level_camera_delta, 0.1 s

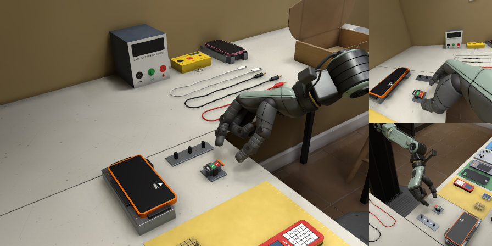R 72 412 575, -58 73 -36, -55 -2 84, 28, tips 20 23 149, 20 87 150, 8 52 89, -14 48 79. Camera 461, -3 52 85, 100 6 0

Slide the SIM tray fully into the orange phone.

R501506500496507501494t500504500i500495500m500500500r500499500
